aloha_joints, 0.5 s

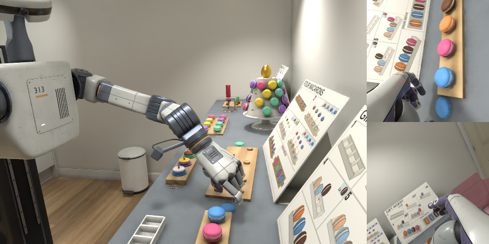R joints -7 47 76 128 -87 85 -111, 351 -446 346, 61 72 -31, 77 -63 7, 96, tips 15 -12 123, 21 106 124, 4 106 125, -13 107 122, -28 104 102. L joints 71 5 -75 73 37 -66 13, 665 -82 32, 29 26 -92, -67 74 0, 31, tips 16 -15 108, 16 -78 108, 7 -43 74, -10 -40 66, -22 -39 60. Torso joints 598. Base. Camera 725 -673 377, -26 94 -24, 97 25 -7
[1.231, 0.081, -1.306, 1.268, 0.640, -1.149, 0.235, 0.32, 0.016, -0.015, 0.108, 0.016, -0.078, 0.108, 0.007, -0.043, 0.074, -0.010, -0.040, 0.066, -0.022, -0.039, 0.060, -0.124, 0.827, 1.334, 2.243, -1.522, 1.489, -1.938, 1.00, 0.015, -0.012, 0.123, 0.021, 0.106, 0.124, 0.004, 0.106, 0.125, -0.013, 0.107, 0.122, -0.028, 0.104, 0.102, 0.598, 0.000, 0.000, 0.000]

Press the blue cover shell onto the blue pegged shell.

[1.189, 0.050, -1.328, 1.227, 0.540, -1.166, 0.349, 0.32, 0.016, -0.015, 0.108, 0.016, -0.078, 0.108, 0.007, -0.043, 0.074, -0.010, -0.040, 0.066, -0.021, -0.040, 0.059, -0.124, 0.828, 1.334, 2.243, -1.522, 1.489, -1.937, 1.00, 0.015, -0.012, 0.123, 0.021, 0.106, 0.124, 0.004, 0.106, 0.125, -0.013, 0.107, 0.122, -0.028, 0.104, 0.102, 0.598, 0.000, 0.000, 0.000]
